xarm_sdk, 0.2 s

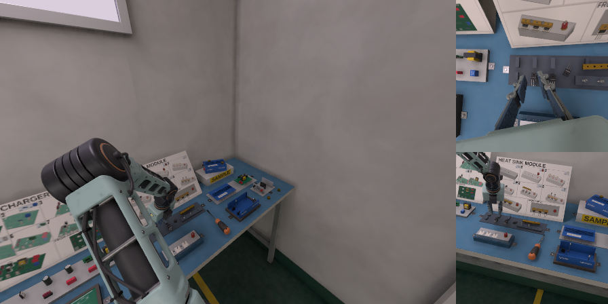R 542 -268 925, 42 0 -91, -1 -100 0, 29. Base. Camera -33 55 1570, 46 -78 -42, -86 -50 0
arm.set_servo_cartesian([541.5, -268.1, 925.2, -179.8, -24.6, -0.9])
arm.set_gripper_position(181)
base.move(0.0, 0.0, 0.0)

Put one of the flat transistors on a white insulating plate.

arm.set_servo_cartesian([555.6, -271.3, 911.1, -180.2, -25.8, -14.8])
base.move(0.0, 0.1, 0.0)
